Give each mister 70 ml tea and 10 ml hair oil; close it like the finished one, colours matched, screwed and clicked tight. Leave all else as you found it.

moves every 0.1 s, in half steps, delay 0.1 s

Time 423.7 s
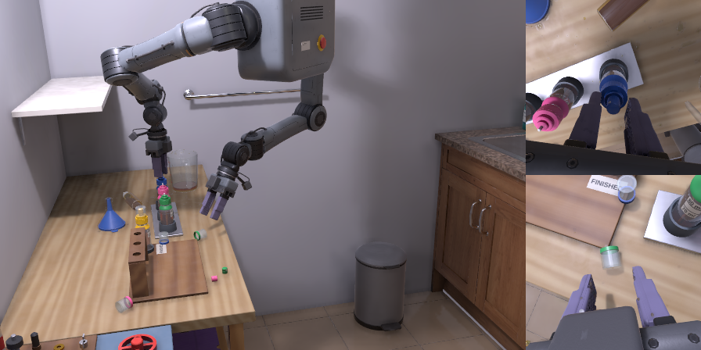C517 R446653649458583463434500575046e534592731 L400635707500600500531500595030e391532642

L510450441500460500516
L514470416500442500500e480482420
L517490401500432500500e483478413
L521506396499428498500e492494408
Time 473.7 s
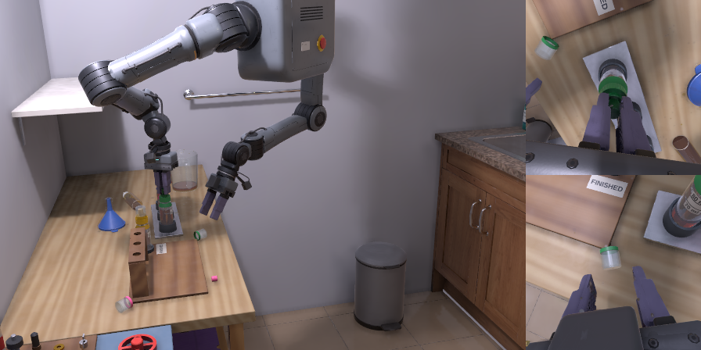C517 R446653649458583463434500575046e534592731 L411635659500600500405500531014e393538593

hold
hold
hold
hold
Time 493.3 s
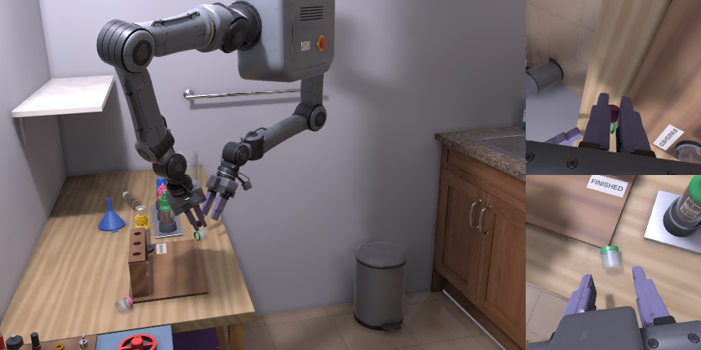C517 R446653649458583463434500575046e534592731 L445640607530590531407535487014e421512547

L474478556545574514500
L474476556547572517500
L473476557550570520500
L473476557553566521500
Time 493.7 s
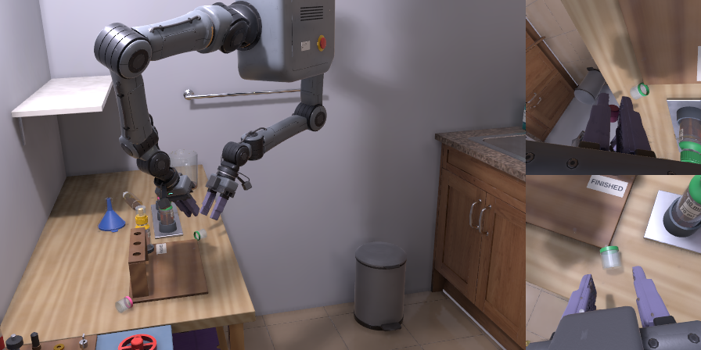C517 R446653649458583463434500575046e534592731 L439635619540581542414518548014e419516549

L473476557554564522500
L474478556556562526500e477518520
L474478556560560528500e478518522
L471476558562558532500
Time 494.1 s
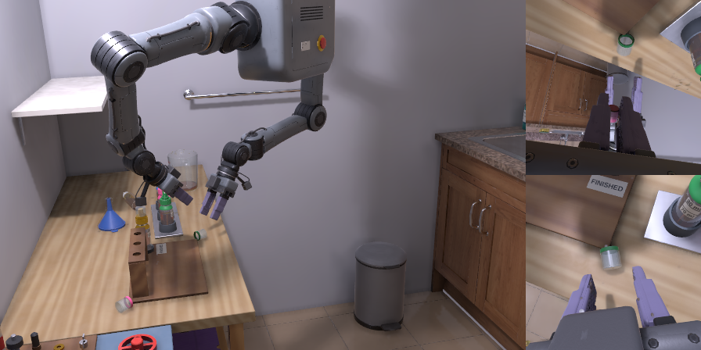C517 R446653649458583463434500575046e534592731 L434631630549571550442483580014e416519552

L474478556562554532500
L472478555564552532500
L472476555565548534500
L473476554566544536500
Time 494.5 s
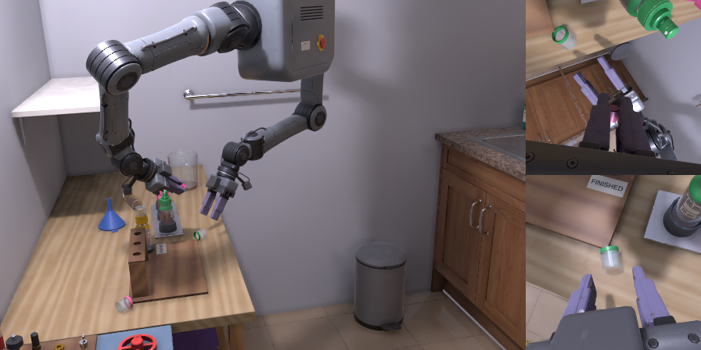C517 R446653649458583463434500575046e534592731 L427625644558555560493430571014e410526559

L473478554567542538500
L473480554568538539500
L472484555569534541500
L472488555572530542500e473522545
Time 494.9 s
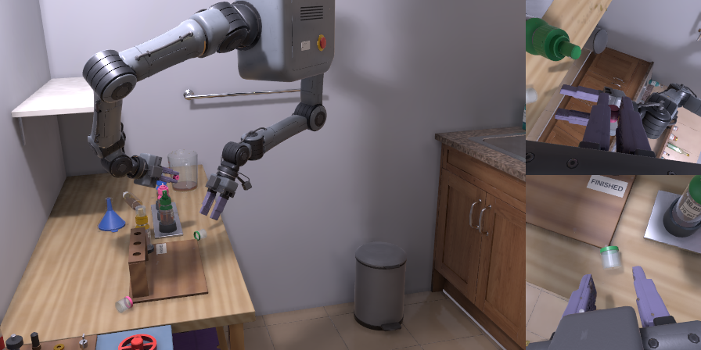C517 R446653649458583463434500575046e534592731 L421620656563540566533409524014e405532567

L473492554572528542500e473524550
L471496553572524542500
L471502553573520544500
L472508552574516545500
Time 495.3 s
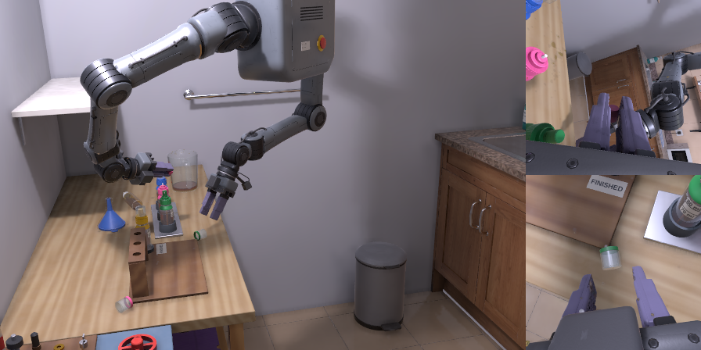C517 R446653649458583463434500575046e534592731 L414619669568523570559427466014e399538579

L472510552574512545500
L472512552573508544500
L473514550569506541500
L481522536549502530500
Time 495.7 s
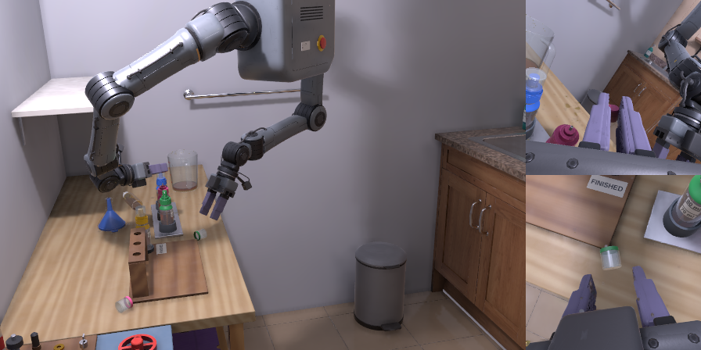C517 R446653649458583463434500575046e534592731 L408621680569505572571480433014e398549593

L490528519525500516500
L498520505508500507500
L500506500
hold
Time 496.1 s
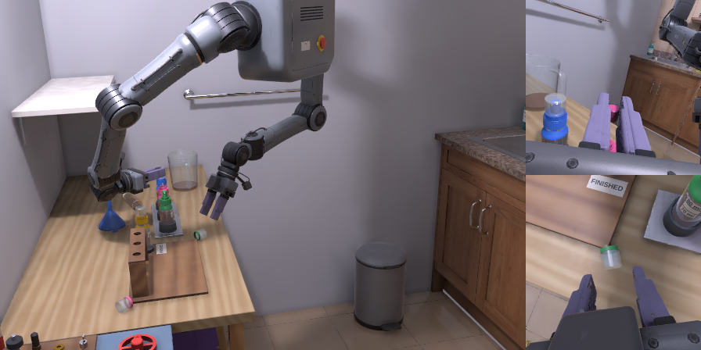C517 R446653649458583463434500575046e534592731 L406625684570500572572501430014e400554598

hold
hold
hold
hold
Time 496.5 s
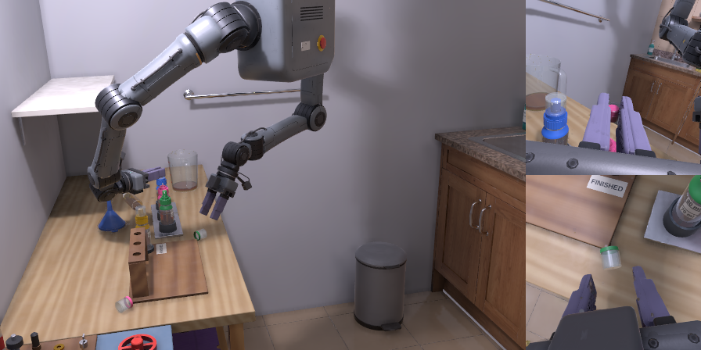C517 R446653649458583463434500575046e534592731 L406625684570500572572500430014e400554598

hold
hold
hold
hold
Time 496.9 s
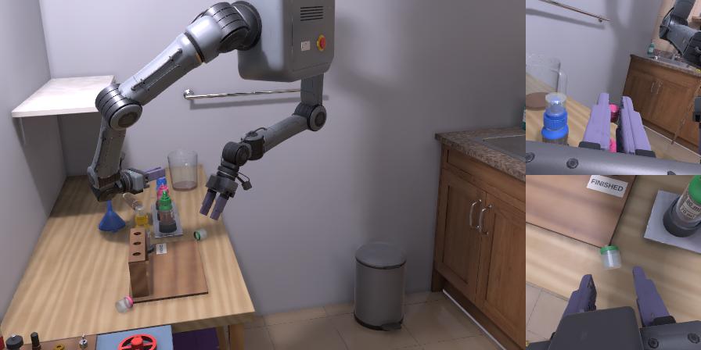C517 R446653649458583463434500575046e534592731 L406625684570500572572500430014e400554598

hold
hold
hold
hold
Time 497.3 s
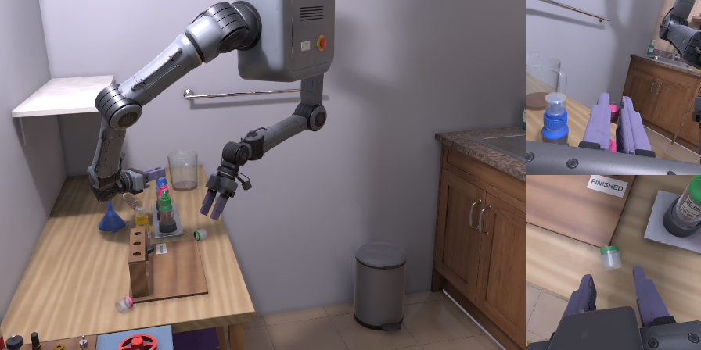C517 R446653649458583463434500575046e534592731 L406625684570500572572500430014e400554598

hold
hold
hold
hold
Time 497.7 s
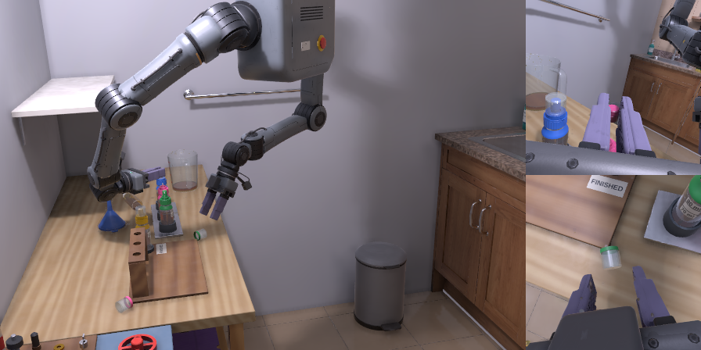C517 R446653649458583463434500575046e534592731 L406625684570500572572500430014e400554598

hold
hold
hold
hold
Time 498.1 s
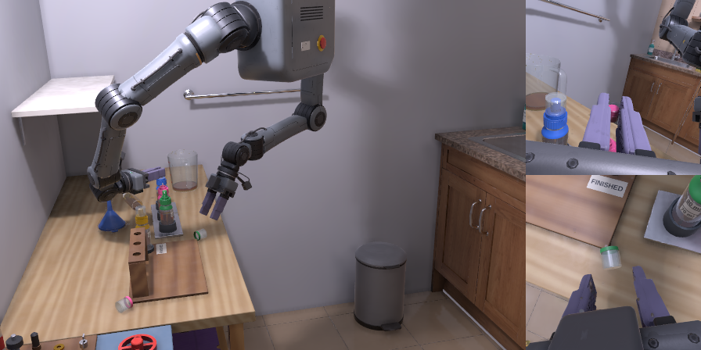C517 R446653649458583463434500575046e534592731 L406625684570500572572500430014e400554598

hold
hold
hold
hold
